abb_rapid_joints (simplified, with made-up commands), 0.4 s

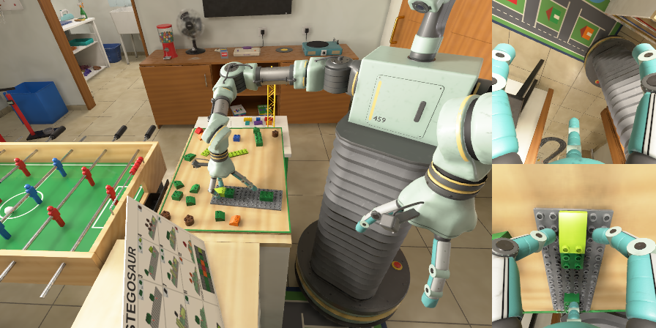R joints 82 70 -100 103 -122 87 8, 421 -426 37, 1 1 -100, -100 0 -1, 104, tips 0 -34 146, 30 17 146, -98 56 127. L joints 112 26 -98 81 -110 117 -74, 530 137 305, 0 0 -100, 0 -100 0, 142, tips 0 82 147, 71 -41 147, -71 -41 147. Torso joints 335. Base. Camera 894 92 708, -59 -51 -62, -62 78 -5
T_ROB_R: MoveAbsJ [81.7,70.0,-100.0,102.6,-121.6,86.6,8.2], v10, fine, tool0;
T_ROB_R: g_MoveTo 104.5;
T_ROB_R: Set_thumb [0.0,-33.9,146.5];
T_ROB_R: Set_index [29.9,16.8,146.4];
T_ROB_R: Set_middle [-97.6,56.2,127.0];
T_ROB_L: MoveAbsJ [111.5,25.9,-97.7,81.3,-110.0,116.8,-74.1], v10, fine, tool0;
T_ROB_L: g_MoveTo 142.1;
T_ROB_L: Set_thumb [0.0,82.0,146.6];
T_ROB_L: Set_index [71.1,-41.0,146.5];
T_ROB_L: Set_middle [-71.1,-41.0,146.5];
Set_torso [335.4];
Set_base [0.0,0.0,0.0];

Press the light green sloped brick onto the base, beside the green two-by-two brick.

T_ROB_R: MoveAbsJ [85.1,70.3,-99.4,101.1,-121.1,91.4,4.1], v80, fine, tool0;
T_ROB_R: g_MoveTo 104.4;
T_ROB_R: Set_thumb [0.0,-34.6,146.2];
T_ROB_R: Set_index [30.2,16.8,146.6];
T_ROB_R: Set_middle [-97.8,56.4,126.7];
Set_base [0.0,-0.2,0.0];
